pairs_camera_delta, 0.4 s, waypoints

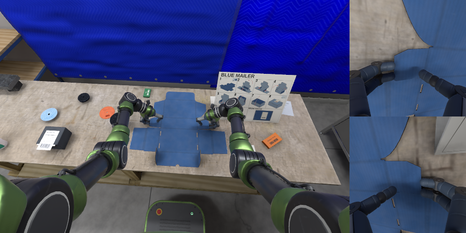R 188 57 1005, -21 52 83, 98 16 15, 43, tips 0 -29 130, 12 31 131, -12 31 132. L -132 36 1017, 20 53 82, 98 -7 -19, 43, tips 0 29 130, 12 -31 132, -12 -31 131. Base. Head 3 57. Camera 1792, 0 -54 -84

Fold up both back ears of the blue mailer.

R: position x=-27 y=-23 z=-35 rotation rx=+0.0 ry=-0.2 rz=+0.0 grip=-13 thumb thumb_x=+0 thumb_y=+0 thumb_z=+0 index index_x=+0 index_y=-5 index_z=-2 middle middle_x=+0 middle_y=-6 middle_z=-2 | L: position x=+28 y=-19 z=-36 rotation rx=-0.1 ry=+0.2 rz=+0.0 grip=-14 thumb thumb_x=+0 thumb_y=+0 thumb_z=+0 index index_x=+0 index_y=+5 index_z=-2 middle middle_x=+0 middle_y=+5 middle_z=-2 | base forward=+0 left=+0 turn_left=+0.0
